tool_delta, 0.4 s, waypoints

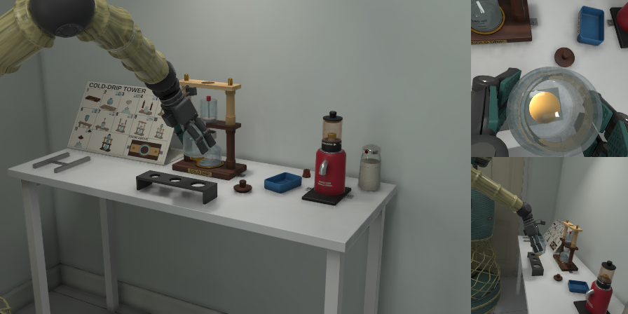R -106 463 1633, 40 87 30, 61 -1 -79, 77. Camera 631, 0 30 96, 100 0 0

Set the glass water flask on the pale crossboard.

R597460406501500498498
